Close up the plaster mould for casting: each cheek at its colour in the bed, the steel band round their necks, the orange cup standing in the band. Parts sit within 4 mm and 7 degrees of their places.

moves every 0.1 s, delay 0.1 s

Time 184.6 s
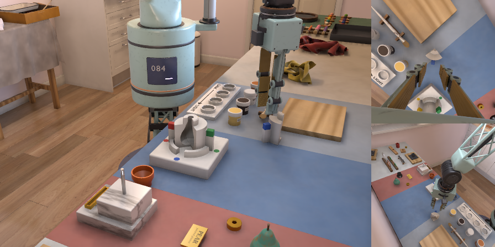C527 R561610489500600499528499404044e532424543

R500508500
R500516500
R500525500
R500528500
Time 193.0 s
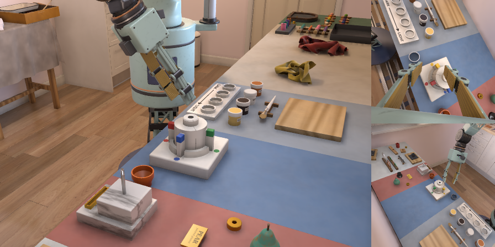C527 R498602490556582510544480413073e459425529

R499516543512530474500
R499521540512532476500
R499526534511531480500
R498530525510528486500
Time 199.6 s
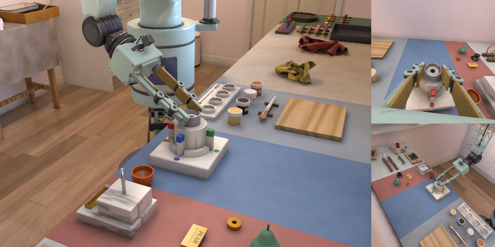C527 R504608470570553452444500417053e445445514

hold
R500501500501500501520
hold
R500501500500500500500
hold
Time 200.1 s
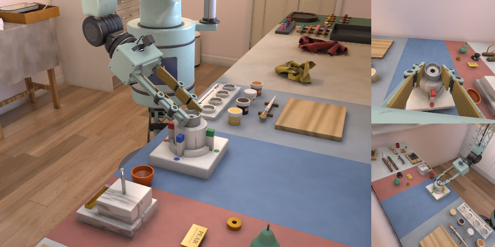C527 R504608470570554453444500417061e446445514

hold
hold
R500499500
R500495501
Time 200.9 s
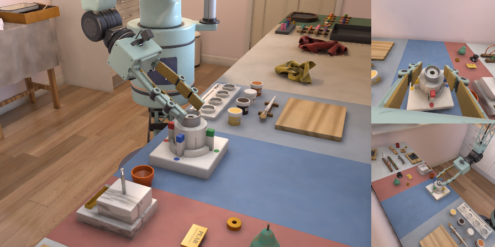C527 R503602471570553452443500418074e446439518

R486476492498505501500
R475485481498511501500
R466497469498516500500
R461509461499519500500
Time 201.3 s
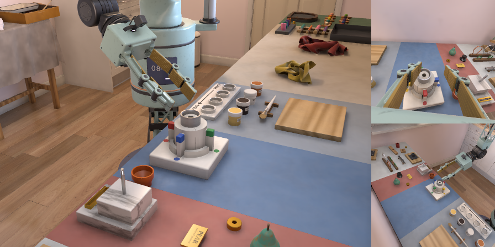C527 R493595463561553441432498427076e445433524

R460517460500520500500
R464527463500520501500
R468536466501519501500
R476543475503518502500
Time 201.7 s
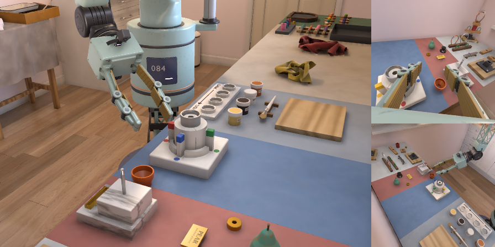C527 R478605447545553428416499446076e442443516

R483544484504516502500
R492536492503511502500
R497527497502506501500
R499514500
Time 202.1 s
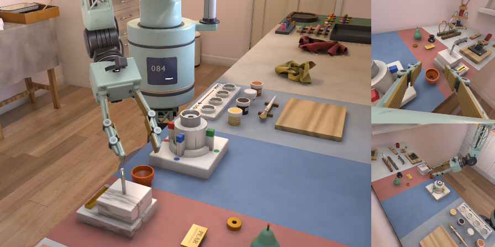C527 R473620443534557425409501459076e445455507

hold
hold
hold
R502504498
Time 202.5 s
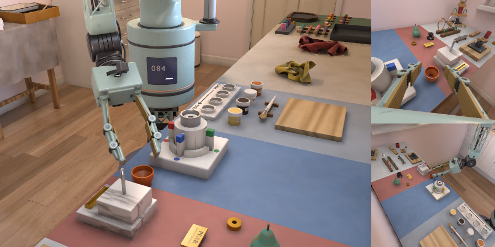C527 R473622443533557425408500460076e445455506

R503508497
R503514495
R503517494500500501500
R503518493
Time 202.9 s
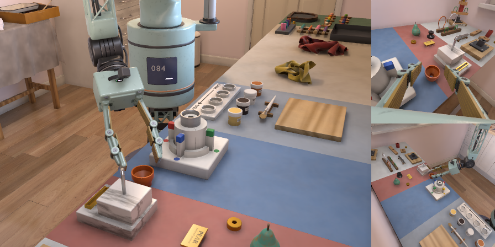C527 R475627441533557425408500460076e447460503

R503515494
R501510497
R501507498
R500503499
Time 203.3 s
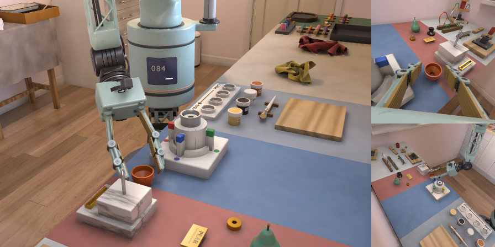C527 R475632439533557425408500460076e447465500

hold
R500500500500500500474
hold
hold
hold
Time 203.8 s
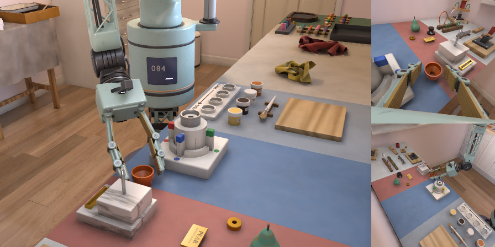C527 R476632439533557425408500460066e447466500

hold
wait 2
R500499500500500500494
hold
R500500500
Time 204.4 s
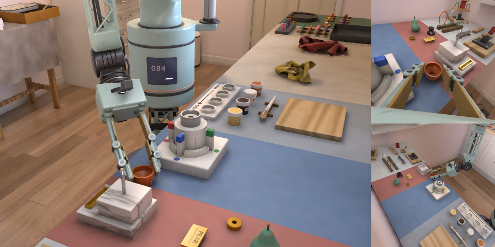C527 R476632439533557425408500460055e447465500

hold
hold
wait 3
R500495500
R500488500
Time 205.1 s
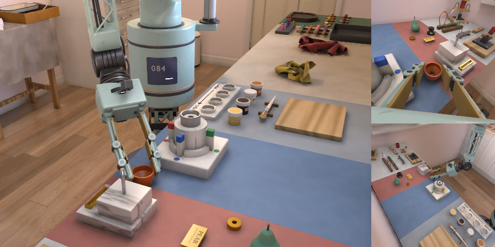C527 R476632439533557425408500460054e447465500

R502478503501498500500
R506470506501495500500
R513461514500490500500
R521455522500484500500
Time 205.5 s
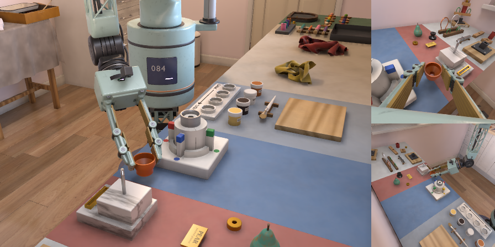C527 R478619442537558427411499454054e448452508

R527453528500480499500
R531454532501479498500
R533456535501478498500
R534459536500478499500
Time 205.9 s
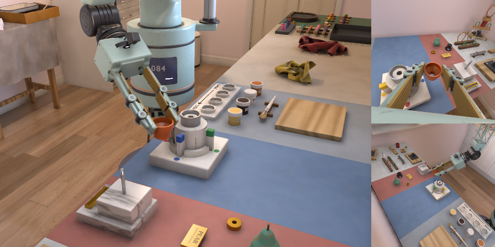C527 R491600455555558440427499432054e449434523

R535468537500481499500
R534480536501484498500
R524499525501490498500
R512513512
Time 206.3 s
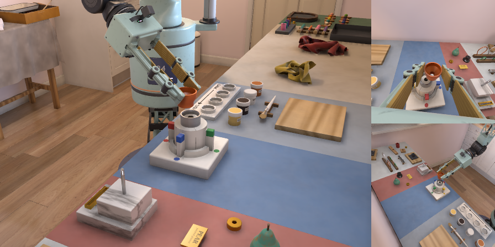C527 R503591469565559453442499419054e453425530

R504514503
hold
hold
hold
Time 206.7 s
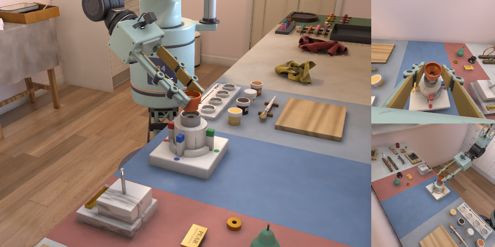C527 R504594470567558454443500418054e451429526

R501500500
hold
hold
R500502501
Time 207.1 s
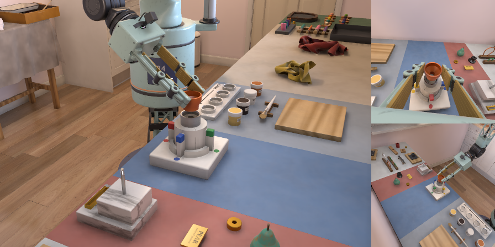C527 R504594470567558454443500418054e452429526

R500504501
R500506500499500500500
R500507500
R500508500
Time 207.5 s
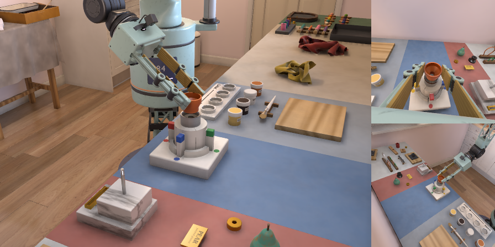C527 R504596470567558454443499418054e451430525

R500508501
R500507500
R500506500
R500505500
